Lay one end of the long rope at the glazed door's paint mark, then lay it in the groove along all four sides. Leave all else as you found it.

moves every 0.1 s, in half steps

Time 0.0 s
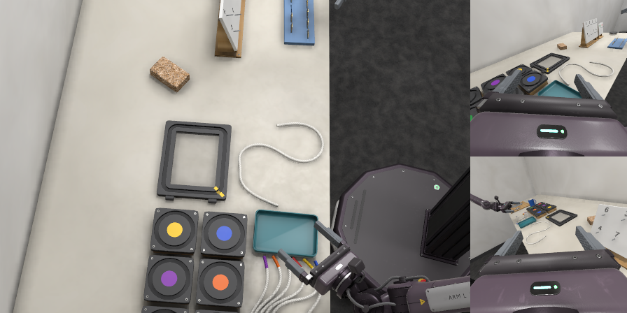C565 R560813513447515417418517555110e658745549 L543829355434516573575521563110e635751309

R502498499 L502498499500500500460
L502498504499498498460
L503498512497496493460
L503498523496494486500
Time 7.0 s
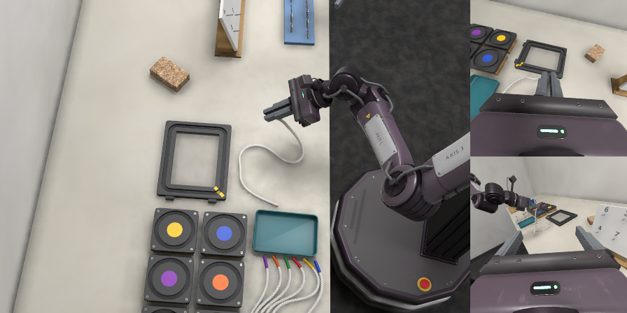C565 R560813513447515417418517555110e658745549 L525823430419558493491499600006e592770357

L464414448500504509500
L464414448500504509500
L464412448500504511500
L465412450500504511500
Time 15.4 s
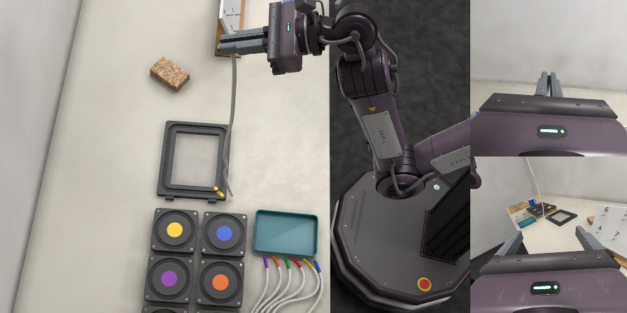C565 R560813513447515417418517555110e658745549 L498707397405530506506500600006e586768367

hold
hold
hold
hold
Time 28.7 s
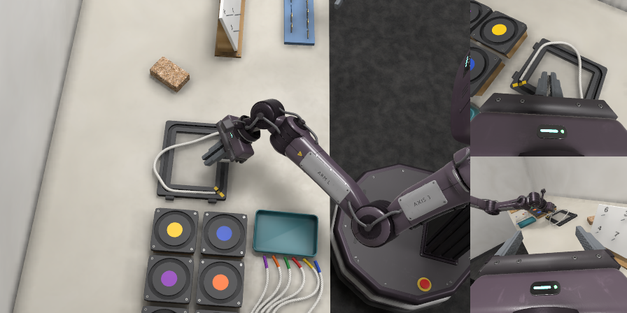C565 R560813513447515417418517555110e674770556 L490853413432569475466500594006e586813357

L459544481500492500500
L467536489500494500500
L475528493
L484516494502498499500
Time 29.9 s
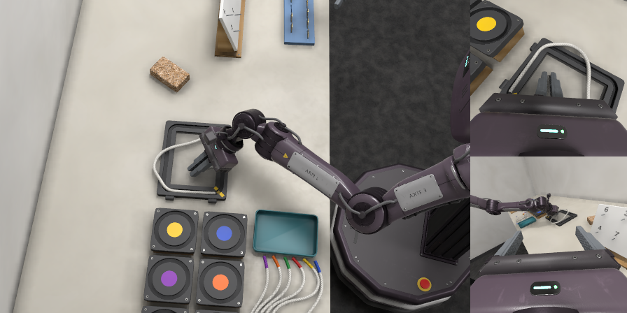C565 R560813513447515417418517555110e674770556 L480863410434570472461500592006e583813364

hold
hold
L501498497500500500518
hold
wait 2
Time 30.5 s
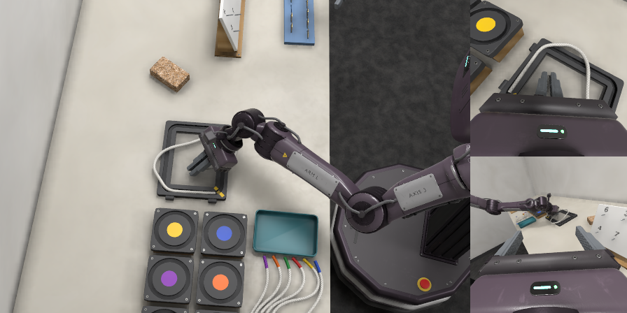C565 R560813513447515417418517555110e674770556 L480863410434570472461500592009e583812365

hold
hold
hold
L502494499501502502500
L504488498499506503500
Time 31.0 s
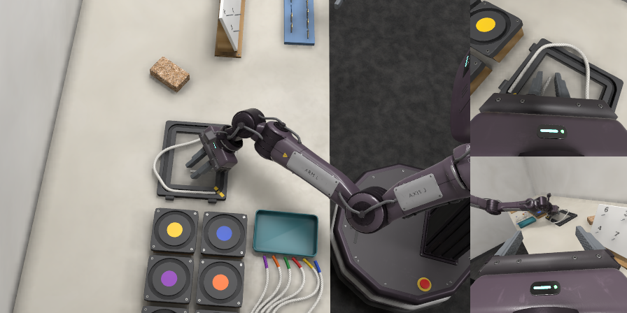C565 R560813513447515417418517555110e674770556 L480863410434570472461500592024e583812364

L503478497499512503500
L505468496501518502476
L510462498501524502500
L512462497499524503500
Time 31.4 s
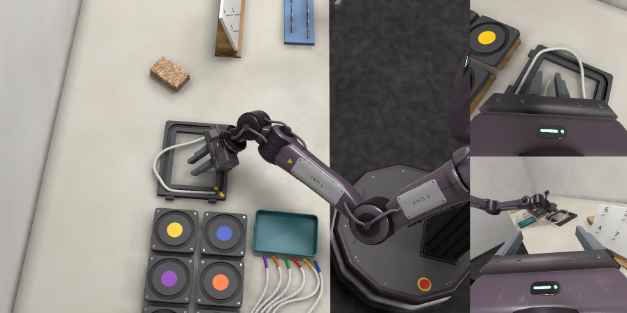C565 R560813513447515417418517555110e674770556 L481858410430569479471500596024e585813357

L514468496499522503500
L514474496499518503500
L514482496499512503500
L509490496501508502500
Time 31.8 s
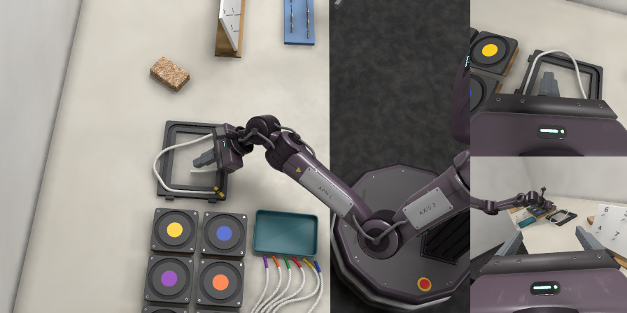C565 R560813513447515417418517555110e674770556 L484851410426567490487501599000e588814351

L505494496
hold
hold
L499500498
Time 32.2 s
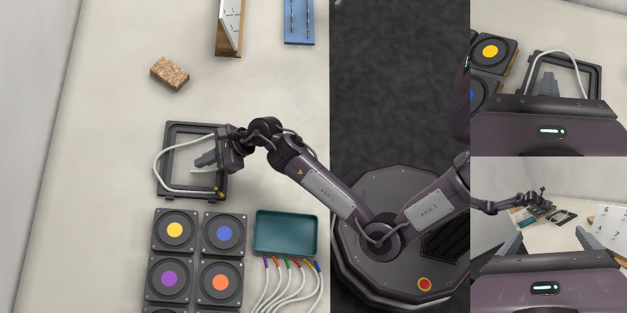C565 R560813513447515417418517555110e674770556 L484850410426567492489500599000e589814350

L493502499500502500500
L479504498499504498500
L456506495501506497500
L437510495501510497500e474492540
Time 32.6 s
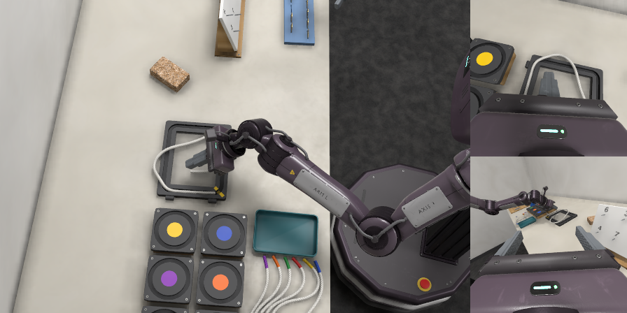C565 R560813513447515417418517555110e674770556 L477852409427568494493500600000e587813353

L424516496501512497500e465484550
L418520497501512497500
L424522496500512500500
L437524495500512500500
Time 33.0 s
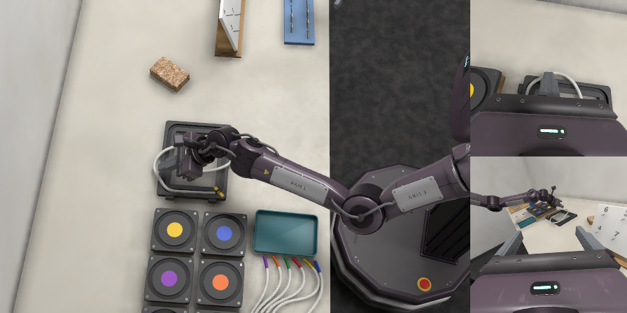C565 R560813513447515417418517555110e674770556 L461856409427569500500501600000e579808363

L455524496502510499500
L468522497502506499500
L485518496500504500500
L497512497
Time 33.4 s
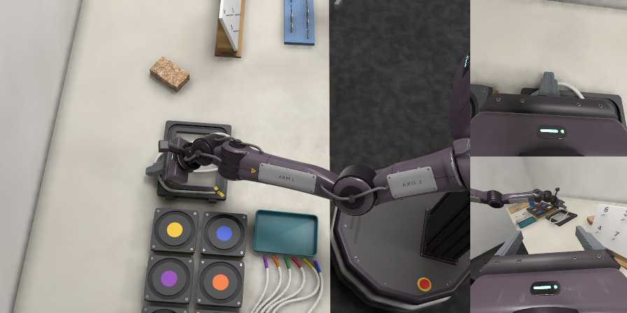C565 R560813513447515417418517555110e674770556 L453862409428570504506500600000e573802372

L508506499
L516500502
L521498502
L521496502
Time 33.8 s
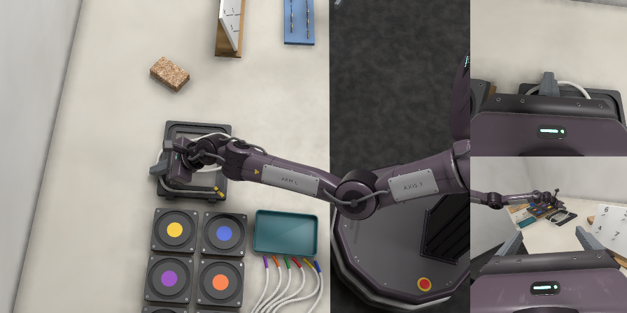C565 R560813513447515417418517555110e674770556 L455862410428569504506500600000e575804370

L521498502
L519500503
L519500503
L518500501
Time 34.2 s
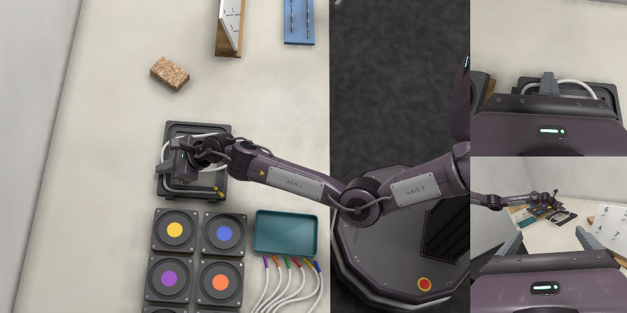C565 R560813513447515417418517555110e674770556 L459862411428569504506500600000e577806367

L513500501
L511500500
L510502498
L510504498
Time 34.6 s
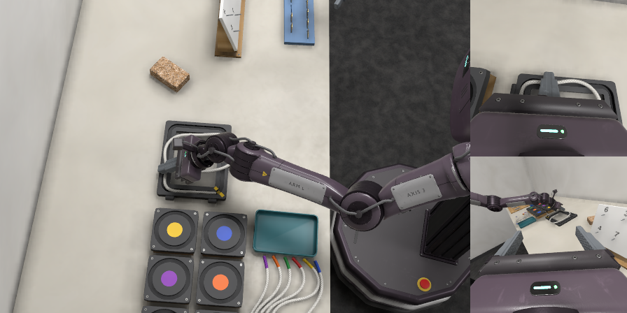C565 R560813513447515417418517555110e674770556 L460862411428569504506500600000e578808365

L510506498
hold
L507498497499502498500
L509488496
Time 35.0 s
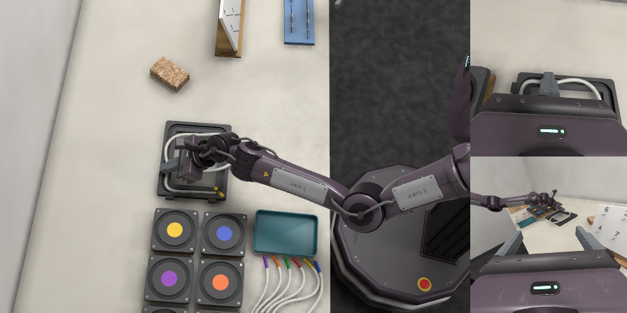C565 R561813513447515417418517555110e674770556 L462862411428569505507500600000e579808364

L519470498501502502500
L533456505502502504500e519516474
L547458508502502504500
L552468508500504504500
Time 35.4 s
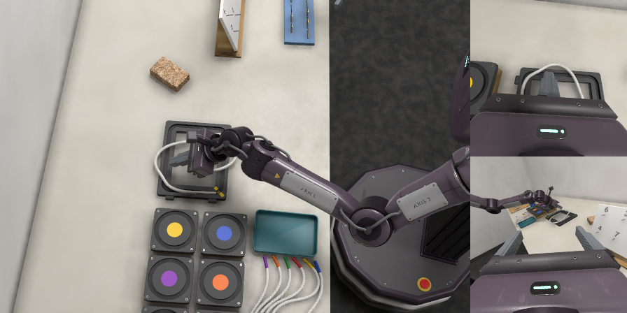C565 R560813513447515417418517555110e674770556 L470854413426567506509500600000e583811358

L544480507
L536490506501502502500
L523494503
L515496500501500502500
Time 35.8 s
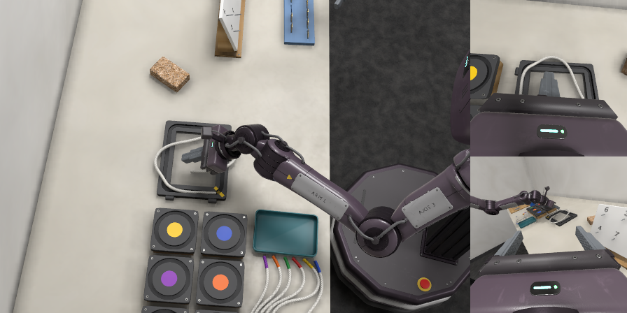C565 R560813513447515417418517555110e674770556 L476852414425566507510500599000e587813352

hold
hold
hold
L500500496500496500500
L496500491499492503500
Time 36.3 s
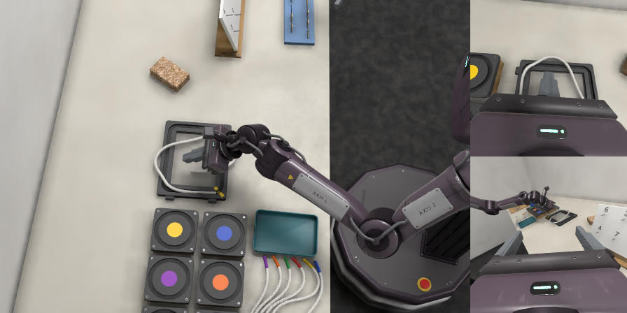C565 R560813513447515417418517555110e674770556 L477852414425566506509500600000e587813352

L491502484499482503500
L486504478500474504500
L481508476498470505500
L480510474498468505500
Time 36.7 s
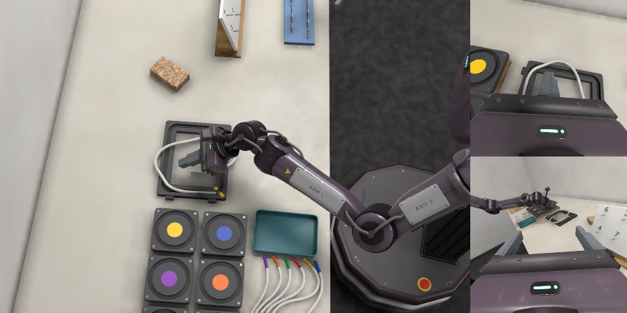C565 R560813513447515417418517555110e674770556 L473853410423564492491501600000e584812355

L482508473499466507500
L483510472499464507500
L482514475498466505500
L485516476498466505500
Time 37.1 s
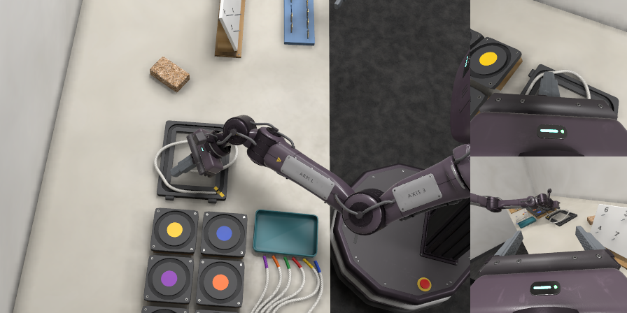C565 R560813513447515417418517555110e674770556 L468856405425560471465501594000e579809364

L488518479498468505500
L491518484500472504500
L495516489500478504500
L501514493499484503500
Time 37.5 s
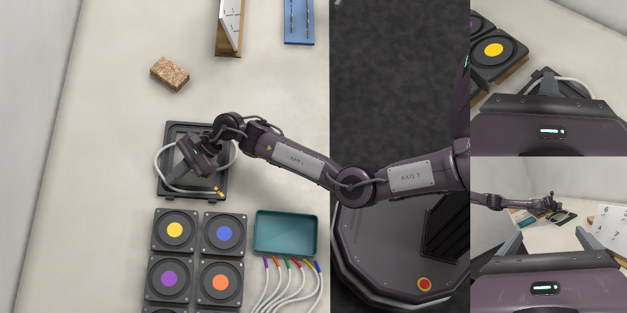C565 R560813513447515417418517555110e674770556 L466860402431557457447501585000e576805377

L504508494499488503500
L502504495
L499500492500498500500
L495500489
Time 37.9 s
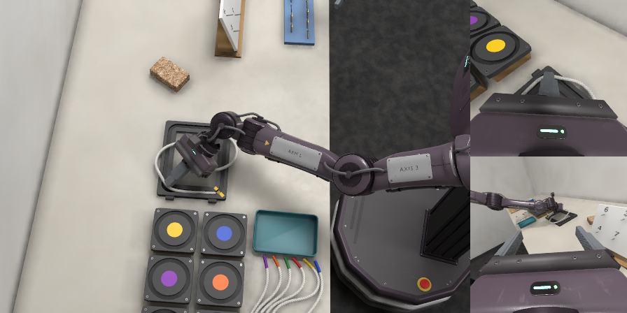C565 R561813513447515417418517555110e674770556 L465862401433556451441501581000e575804382

L493500490
L493496490
L497488493
L501486493
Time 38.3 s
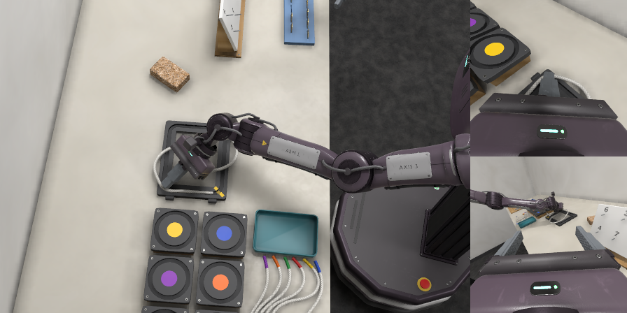C565 R560813513447515417418517555110e674770556 L463861399433556451441501581000e575803383

L501494493
L499504492
L500510496
L502514495
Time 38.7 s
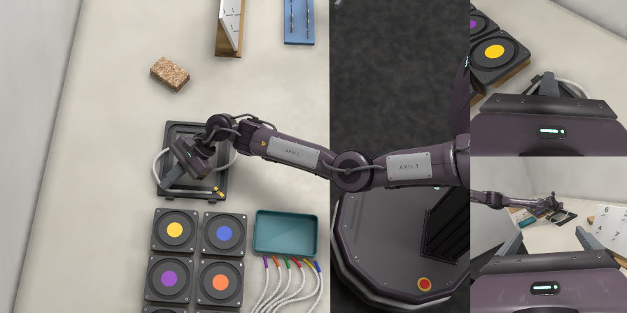C565 R561813513447515417418517555110e674770556 L463861399433556451441500581000e574802384

hold
hold
L504494494502502499500
L508482503501506497500
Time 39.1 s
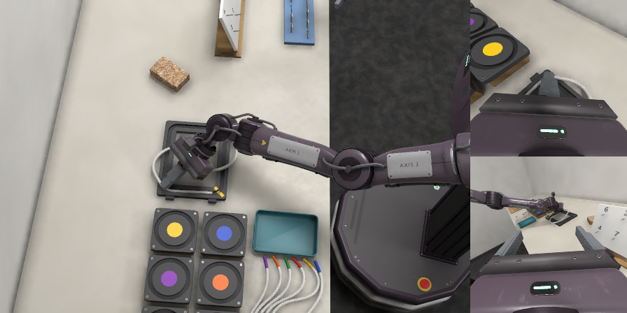C565 R560813513447515417418517555110e674770556 L463862399433556452442500581000e575802383

L520470531502514495500
L533462560504522494522e511520467
L544466579504524494500
L548476588505526491500
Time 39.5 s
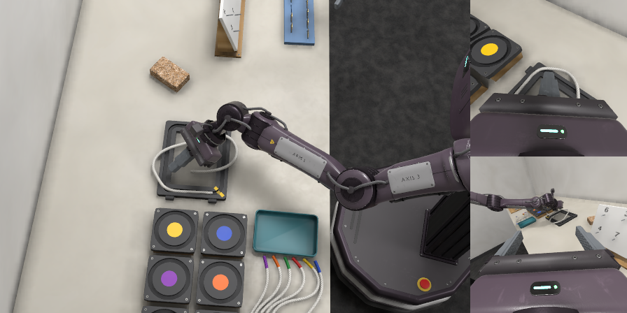C565 R560813513447515417418517555110e674770556 L468856408430560461452501588000e577807375

L546484585505526491500
L539490574503522492500
L532494562504518494500
L525494548502514495500
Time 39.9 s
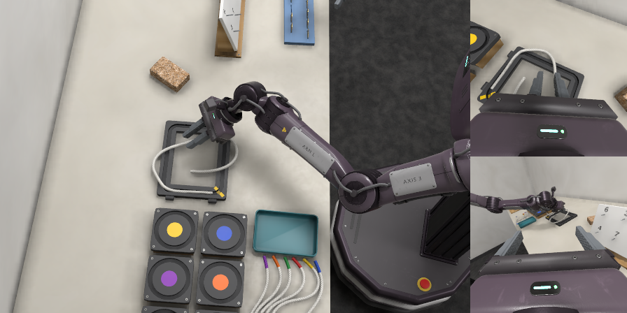C565 R560813513447515417418517555110e674770556 L478853429428566477470500595022e579809375

L520496531501510497500
L512496517502506499500
L507498506
hold
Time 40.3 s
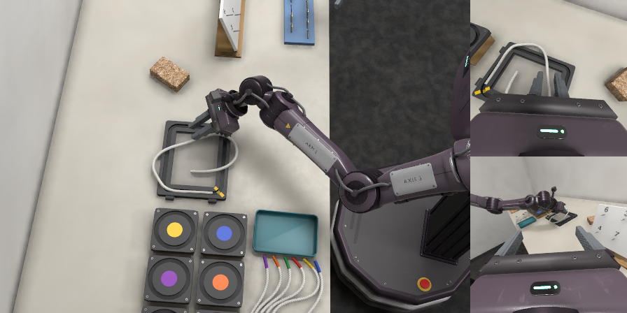C565 R560813513447515417418517555110e674770556 L481852433428567481475500597022e580810375

hold
hold
L498508496501498497500
L493518494501496497500
L491528495501494497500
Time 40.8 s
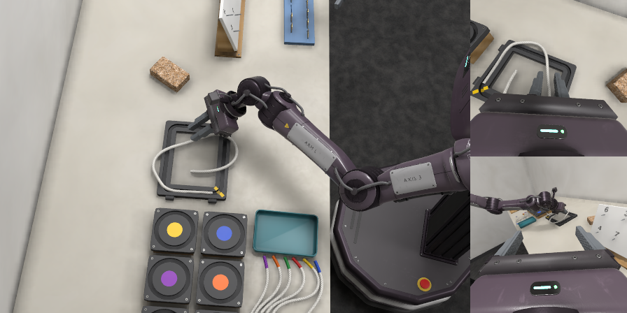C565 R560813513447515417418517555110e674770556 L480855433429568480474500596022e580810377

L493536494501492497500
L496534495501492497500
L498528496502494499500
L501518497502496499500
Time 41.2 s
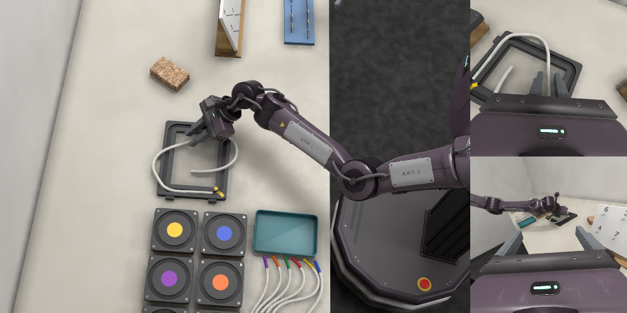C565 R560813513447515417418517555110e674770556 L478862433431569477468500595022e580809382

L502510495
L503502497
hold
hold
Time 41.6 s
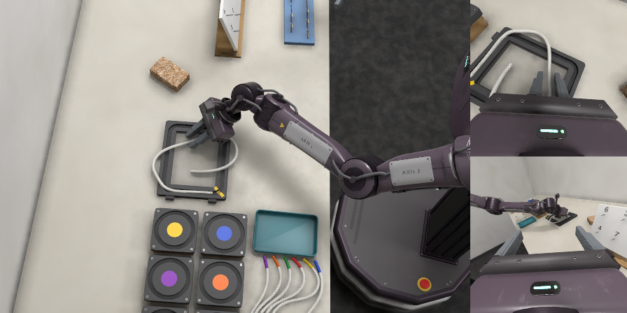C565 R560813513447515417418517555110e674770556 L478864433432569477467500595022e580809383

L502498499500500500478
hold
hold
hold
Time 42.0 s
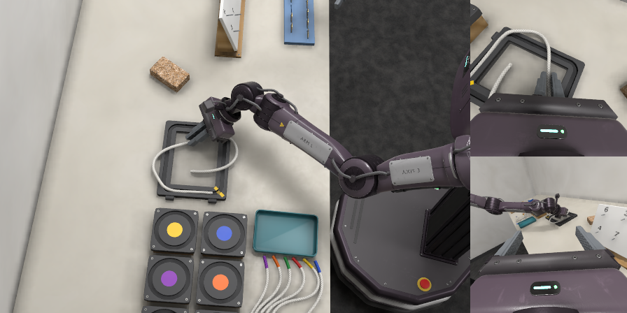C565 R560813513447515417418517555110e674770556 L478864433432570477468500595006e580809383

hold
hold
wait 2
L501488497
L499480503500502500500
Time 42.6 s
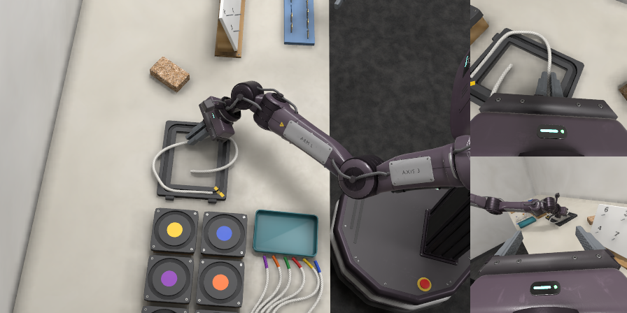C565 R560813513447515417418517555110e674770556 L478863433432569477468500595006e580809383

L492480517502504499500
L486486532502506499500
L483492540500506500500
L483500540500504500500
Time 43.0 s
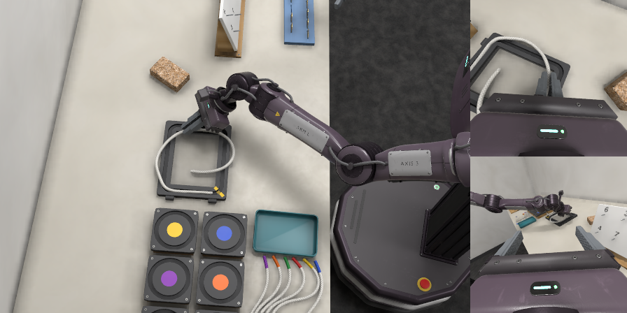C565 R560813513447515417418517555110e674770556 L474860441431570480471500596006e578805390

L486504532500504500500
L491506524500504500500
L497506512
L502504504501502502510
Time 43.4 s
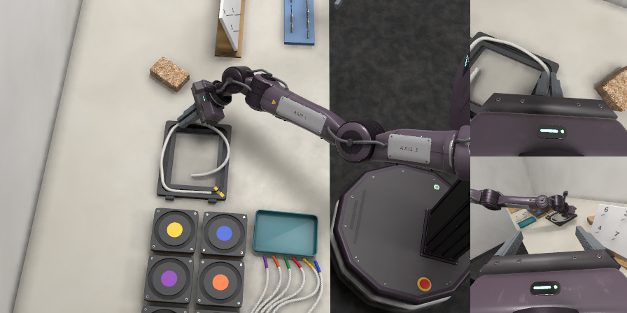C565 R560813513447515417418517555110e674770556 L472862446431570481473500596006e578799400

L504502498
hold
hold
L503496497
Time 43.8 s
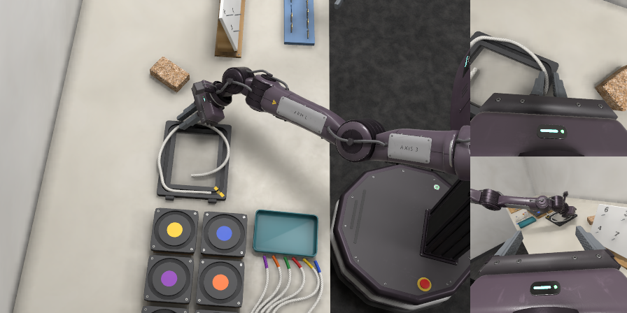C565 R560813513447515417418517555110e674770556 L472863446431570481474500597016e578799401

L504488494500504500500
L503478488500506500500
L508470468501512502500e500536435
L509464452502516504484e506544410
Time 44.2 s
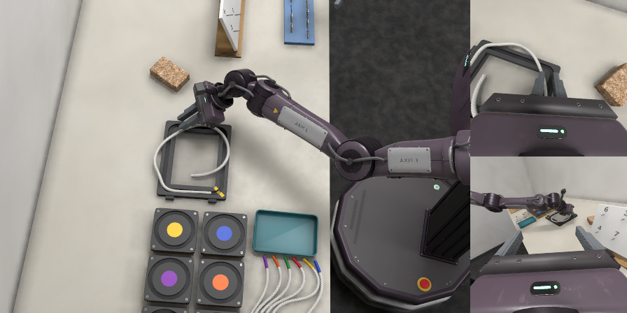C565 R560813513447515417418517555110e674770556 L473858442429569486481500598016e578804391

L511468432502520504500e514542398
L514472422500524504500
L515480421499522503500
L512486429499520503500
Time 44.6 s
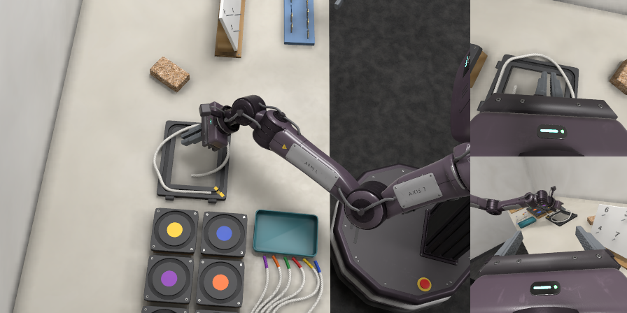C565 R560813513447515417418517555110e674770556 L475853426426567498497500600000e582812368

L509490441499516503500
L508494455501514502500
L508496468501510502500
L506498478
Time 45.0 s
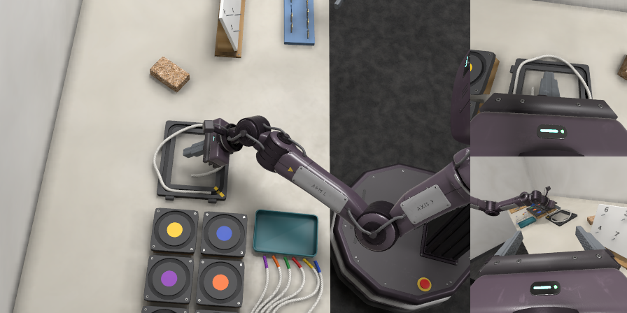C565 R560813513447515417418517555110e674770556 L477852417425566505506500600000e587815356

L501498488500502500500
hold
hold
hold
L491500495501502502500
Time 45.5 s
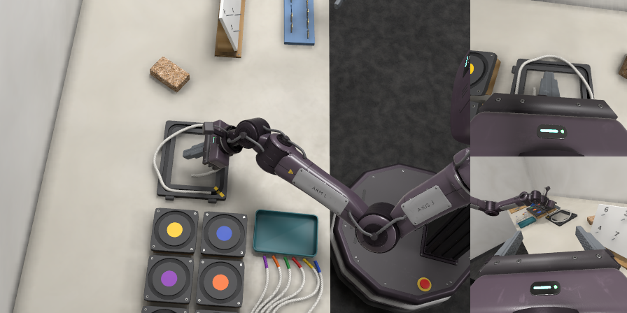C565 R560813513447515417418517555110e674770556 L477852417425566505507500600000e588815355

L474504492501506502500
L450508487502510504500
L431512482501514506500
L424520481501516506500
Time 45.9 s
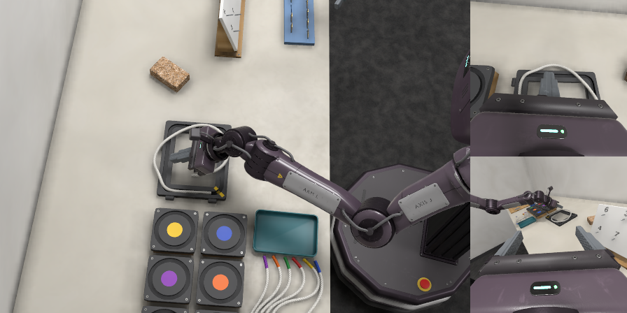C565 R560813513447515417418517555110e674770556 L466854414424564511514500599000e583811358

L428524481501516506500
L445526485502514505500
L463526490502510505500
L482520495502506504500
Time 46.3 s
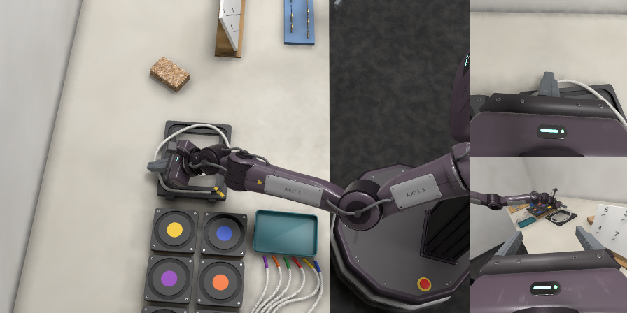C565 R560813513447515417418517555110e674770556 L453860412423561519524500597000e576805366

L498514495499504503500
L509508496
L517502495
L521498493
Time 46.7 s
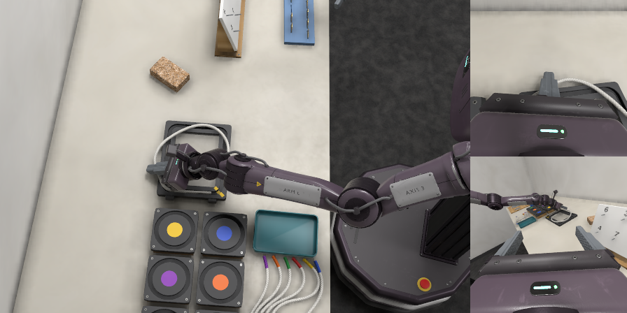C565 R560813513447515417418517555110e674770556 L453863411423560520525500597000e577805365

L521498493e513516490
L521498493
L522500495
L519500494
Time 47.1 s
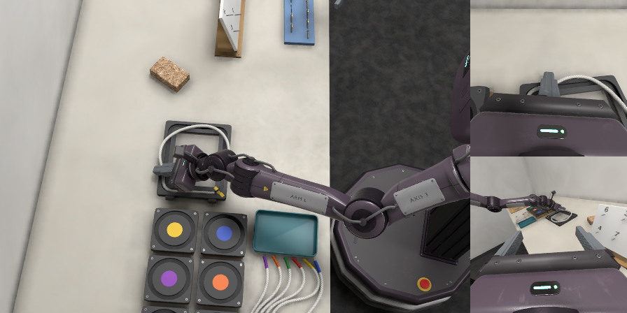C565 R560813513447515417418517555110e674770556 L458862410423560520525500597000e580809361

L519500494
L515502495
L511506495
L507504495
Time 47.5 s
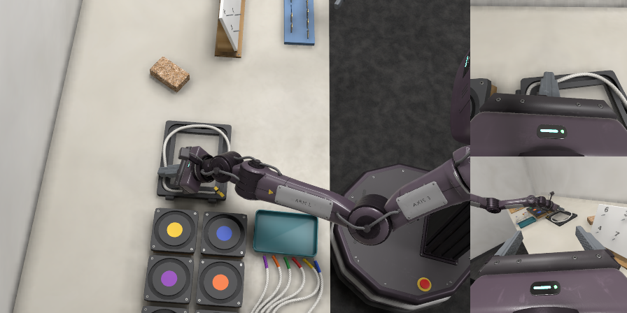C565 R560813513447515417418517555110e674770556 L460863409422560520525500597000e582811358

hold
L505494498
L508484499501498497500
L519468505500494496500
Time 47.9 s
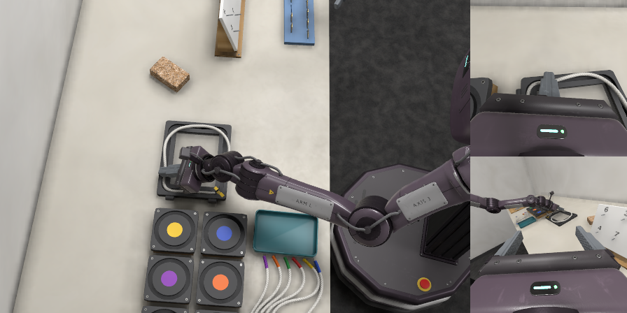C565 R560813513447515417418517555110e674770556 L461862409423560520525500597000e583811357

L529456511498492496500
L538460516498492496500
L543472518500492496500
L541484519500494496500
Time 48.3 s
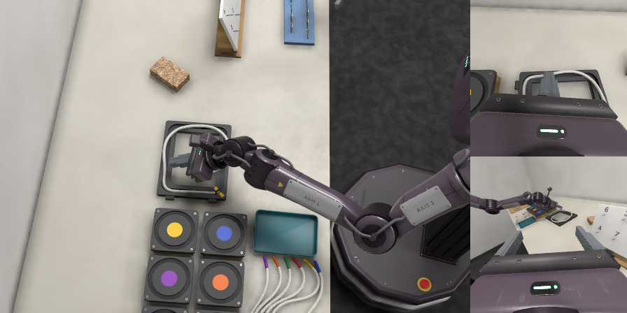C565 R561813513447515417418517555110e674770556 L469854413424563515519500598000e586812354

L532490514498494496500
L523494507499496498500
L515496504
hold
